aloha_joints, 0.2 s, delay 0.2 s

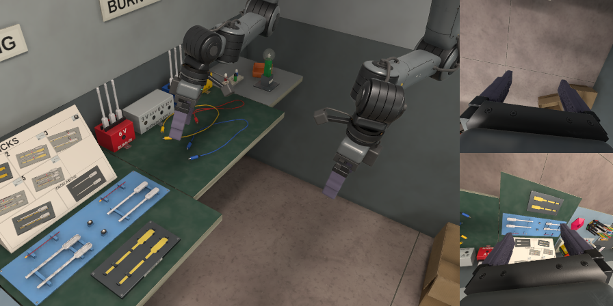R joints 13 1 -40 94 25 -85 52, 497 -22 1159, 34 4 -94, 56 79 24, 94. L joints -27 -8 10 129 37 -100 68, 261 299 1143, 9 -13 -99, -89 -46 -2, 94. Torso joints 786. Base. Camera 778 721 1719, -38 -67 -63, -88 48 2
[-0.470, -0.143, 0.172, 2.254, 0.649, -1.738, 1.184, 1.00, 0.220, 0.022, -0.700, 1.637, 0.442, -1.491, 0.914, 1.00, 0.786, 0.000, 0.000, 0.000]

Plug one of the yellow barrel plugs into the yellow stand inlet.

[-0.470, -0.144, 0.172, 2.253, 0.650, -1.736, 1.183, 1.00, 0.292, 0.225, -0.893, 1.649, 0.426, -1.273, 0.483, 1.00, 0.787, 0.000, 0.000, 0.000]
